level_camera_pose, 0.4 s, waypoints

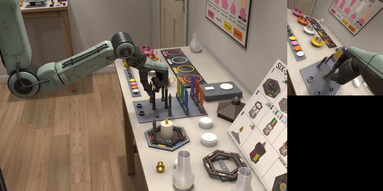R 19 614 1184, 6 100 4, 80 -7 59, 4, tips 19 40 149, 21 73 150, 8 53 89, -13 49 80. Base. Camera 1556, -2 47 88, 100 3 0
R505653546506600504580493559004t500500500i500500500m500500500r500500500 B500500500

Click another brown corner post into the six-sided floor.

R505653546506600504580493559000t500504500i501494500r500500499
